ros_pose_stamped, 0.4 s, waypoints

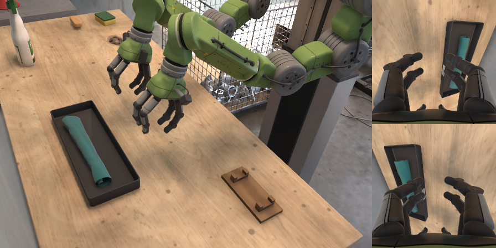R 596 -98 114, 33 1 -94, -94 -2 -33, 42, tips 18 -29 147, 18 29 147, -18 29 147, -18 -29 147. L 595 91 113, 33 0 -95, 95 1 33, 46, tips 18 31 147, 18 -31 147, -18 -31 146, -18 31 147. Base. Camera 874 681 661, -41 -65 -64, -87 50 6
right_pose: {position: {x: 0.5958, y: -0.0984, z: 0.1141}, orientation: {x: -0.704, y: 0.691, z: -0.117, w: 0.119}}
right_gripper: {position: 0.0419}
right_thumb: {thumb_x: 0.0183, thumb_y: -0.0288, thumb_z: 0.1467}
right_index: {index_x: 0.0184, index_y: 0.0290, index_z: 0.1465}
right_middle: {middle_x: -0.0184, middle_y: 0.0292, middle_z: 0.1467}
right_ring: {ring_x: -0.0184, ring_y: -0.0290, ring_z: 0.1466}
left_pose: {position: {x: 0.5952, y: 0.0914, z: 0.1133}, orientation: {x: 0.693, y: 0.701, z: 0.118, w: 0.116}}
left_gripper: {position: 0.0460}
left_thumb: {thumb_x: 0.0183, thumb_y: 0.0310, thumb_z: 0.1467}
left_index: {index_x: 0.0184, index_y: -0.0310, index_z: 0.1467}
left_middle: {middle_x: -0.0184, middle_y: -0.0312, middle_z: 0.1464}
left_ring: {ring_x: -0.0184, ring_y: 0.0312, ring_z: 0.1468}
base: {forward: 0.0000, left: 0.0000, turn_left: 0.000}

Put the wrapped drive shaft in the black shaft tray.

right_pose: {position: {x: 0.5977, y: -0.0977, z: 0.1133}, orientation: {x: -0.704, y: 0.691, z: -0.116, w: 0.118}}
right_gripper: {position: 0.0417}
right_thumb: {thumb_x: 0.0183, thumb_y: -0.0289, thumb_z: 0.1466}
right_index: {index_x: 0.0184, index_y: 0.0291, index_z: 0.1465}
right_middle: {middle_x: -0.0184, middle_y: 0.0293, middle_z: 0.1466}
right_ring: {ring_x: -0.0184, ring_y: -0.0296, ring_z: 0.1465}
left_pose: {position: {x: 0.5943, y: 0.0920, z: 0.1136}, orientation: {x: 0.693, y: 0.701, z: 0.117, w: 0.116}}
left_gripper: {position: 0.0465}
left_thumb: {thumb_x: 0.0183, thumb_y: 0.0311, thumb_z: 0.1467}
left_index: {index_x: 0.0184, index_y: -0.0314, index_z: 0.1463}
left_middle: {middle_x: -0.0184, middle_y: -0.0310, middle_z: 0.1462}
left_ring: {ring_x: -0.0184, ring_y: 0.0311, ring_z: 0.1468}
base: {forward: 0.0001, left: -0.0001, turn_left: 0.000}
